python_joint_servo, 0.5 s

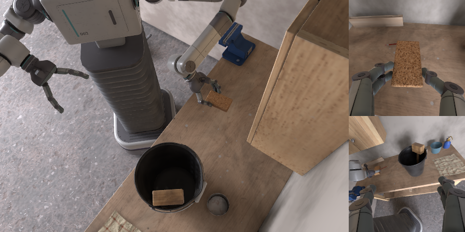R joints 63 49 -35 122 -95 77 -66, 436 -68 504, 43 64 -64, 69 -69 -23, 126, tips 0 -75 146, 12 74 147, -12 74 147. L joints 48 85 -64 132 -144 92 12, 376 452 204, 35 57 -75, 80 -59 -7, 54, tips 0 37 145, 12 -34 146, -12 -34 146. Torso joints 431. Camera 1000 324 1381, -43 -4 -90, 11 99 -10
right.servo_j([1.092, 0.859, -0.612, 2.124, -1.660, 1.349, -1.154])
right.gripper.move(0.126)
right.move_thumb(0.000, -0.075, 0.146)
right.move_index(0.012, 0.074, 0.147)
right.move_middle(-0.012, 0.074, 0.147)
left.servo_j([0.834, 1.487, -1.122, 2.302, -2.509, 1.613, 0.209])
left.gripper.move(0.054)
left.move_thumb(0.000, 0.037, 0.145)
left.move_index(0.012, -0.034, 0.146)
left.move_middle(-0.012, -0.034, 0.146)
torso.move(0.431)

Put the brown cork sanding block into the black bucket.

right.servo_j([1.091, 0.861, -0.611, 2.125, -1.660, 1.349, -1.153])
left.servo_j([1.077, 1.275, -1.098, 2.193, -2.377, 1.663, -0.196])
left.gripper.move(0.039)
left.move_thumb(0.000, 0.025, 0.143)
left.move_index(0.012, -0.025, 0.145)
left.move_middle(-0.012, -0.025, 0.145)
